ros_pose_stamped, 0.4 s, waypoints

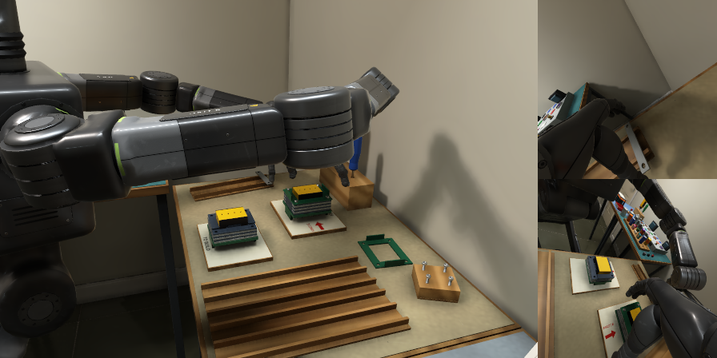R 522 -175 160, -1 1 -100, -42 91 2, 96, tips 15 -25 117, 21 93 125, 4 99 125, -13 116 116, -28 111 97. L 617 137 44, 1 7 -100, -32 -94 -7, 96, tips 15 20 119, 21 -113 120, 4 -113 122, -13 -114 118, -28 -111 97. Base. Camera -34 -768 529, 54 73 -42, 81 -59 0
right_pose: {position: {x: 0.5221, y: -0.1747, z: 0.1595}, orientation: {x: 0.218, y: -0.976, z: -0.008, w: 0.001}}
right_gripper: {position: 0.0960}
right_thumb: {thumb_x: 0.0150, thumb_y: -0.0252, thumb_z: 0.1167}
right_index: {index_x: 0.0208, index_y: 0.0935, index_z: 0.1254}
right_middle: {middle_x: 0.0041, middle_y: 0.0985, middle_z: 0.1255}
right_ring: {ring_x: -0.0126, ring_y: 0.1165, ring_z: 0.1156}
right_little: {little_x: -0.0279, little_y: 0.1111, little_z: 0.0975}
left_pose: {position: {x: 0.6167, y: 0.1370, z: 0.0436}, orientation: {x: -0.986, y: 0.163, z: -0.001, w: 0.035}}
left_gripper: {position: 0.0960}
left_thumb: {thumb_x: 0.0152, thumb_y: 0.0199, thumb_z: 0.1185}
left_index: {index_x: 0.0214, index_y: -0.1127, index_z: 0.1199}
left_middle: {middle_x: 0.0044, middle_y: -0.1133, middle_z: 0.1216}
left_ring: {ring_x: -0.0126, ring_y: -0.1137, ring_z: 0.1179}
left_little: {little_x: -0.0282, little_y: -0.1114, little_z: 0.0971}
base: {forward: 0.0000, left: 0.0000, turn_left: 0.000}

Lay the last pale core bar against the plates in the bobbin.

right_pose: {position: {x: 0.5224, y: -0.1732, z: 0.1592}, orientation: {x: 0.218, y: -0.976, z: -0.008, w: 0.001}}
right_thumb: {thumb_x: 0.0151, thumb_y: -0.0253, thumb_z: 0.1167}
right_middle: {middle_x: 0.0042, middle_y: 0.0979, middle_z: 0.1252}
right_ring: {ring_x: -0.0126, ring_y: 0.1162, ring_z: 0.1162}
right_little: {little_x: -0.0281, little_y: 0.1130, little_z: 0.0968}
left_pose: {position: {x: 0.6170, y: 0.1385, z: 0.0434}, orientation: {x: -0.986, y: 0.164, z: -0.002, w: 0.035}}
left_thumb: {thumb_x: 0.0151, thumb_y: 0.0199, thumb_z: 0.1185}
left_middle: {middle_x: 0.0044, middle_y: -0.1135, middle_z: 0.1215}
left_ring: {ring_x: -0.0126, ring_y: -0.1138, ring_z: 0.1179}
left_little: {little_x: -0.0288, little_y: -0.1123, little_z: 0.0965}
base: {forward: 0.0000, left: 0.0001, turn_left: 0.000}
